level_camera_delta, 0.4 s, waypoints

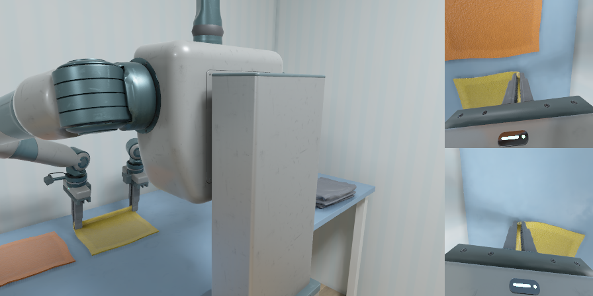R -362 521 1203, -13 98 12, 69 17 -70, 11. L -521 521 1043, -12 98 13, -69 -17 70, 7. Base. Camera 563, 0 22 98, 100 -1 0

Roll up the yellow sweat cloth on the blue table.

R503501498515500513496 L500500497513500513499 B500500500
